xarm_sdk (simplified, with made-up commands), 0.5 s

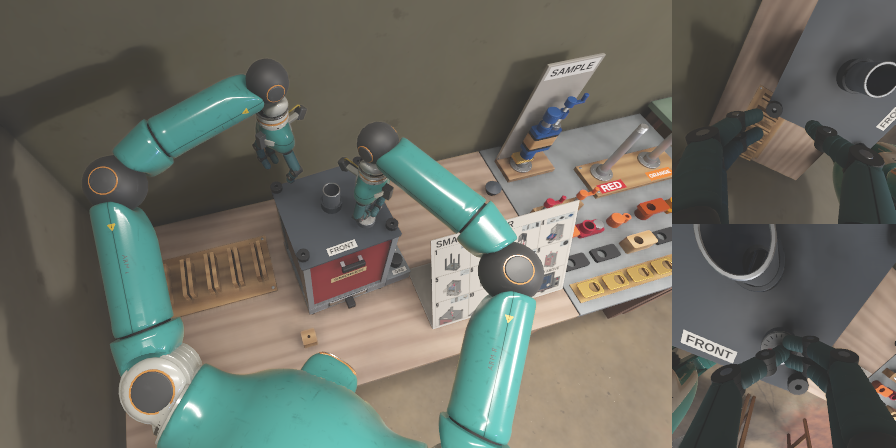R 508 18 358, 2 1 -100, 95 -33 2, 0, tips 0 -3 141, 12 7 143, -12 7 142. L 517 224 421, -1 2 -100, -44 -90 -1, 46, tips 0 32 146, 12 -31 147, -12 -31 147. Base. Camera 36 -58 1109, 48 15 -86, 31 -95 1
right.set_servo_cartesian([508.3, 17.8, 357.7, 178.8, -0.8, 71.0])
right.set_gripper_position(0)
right.move_thumb(0.0, -2.7, 140.6)
right.move_index(11.5, 6.8, 142.8)
right.move_middle(-11.5, 7.1, 142.5)
left.set_servo_cartesian([517.1, 224.3, 420.5, -179.2, 0.9, -25.9])
left.set_gripper_position(312)
left.move_thumb(0.0, 32.5, 145.7)
left.move_index(11.5, -30.8, 147.0)
left.move_middle(-11.5, -31.0, 146.8)
base.move(0.0, 0.0, 0.0)

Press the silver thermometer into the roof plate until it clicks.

right.set_servo_cartesian([503.3, 19.1, 369.3, 180.0, -0.2, 71.4])
right.set_gripper_position(106)
right.move_thumb(0.0, -18.4, 146.1)
right.move_index(11.5, 16.5, 147.0)
right.move_middle(-11.5, 16.7, 146.9)
left.set_servo_cartesian([517.8, 224.6, 421.1, -179.2, 0.9, -25.9])
left.set_gripper_position(311)
left.move_thumb(0.0, 32.7, 145.6)
left.move_index(11.5, -30.1, 147.0)
left.move_middle(-11.5, -30.3, 146.7)
base.move(0.0, -0.1, 0.0)
